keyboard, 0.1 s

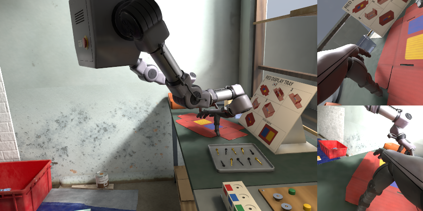R 227 424 1155, -45 89 8, -39 -27 88, 96, tips 15 -37 107, 29 132 105, 5 133 105, -19 133 102, -45 125 82. L 299 418 1451, 27 96 4, -90 24 35, 71, tips 15 12 123, 26 -104 124, 5 -44 75, -11 -40 66, -27 -37 60. Base. Camera 450, -1 25 97, 100 5 0

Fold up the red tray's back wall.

R> d2 f2 w4 L> a1 f2 s5
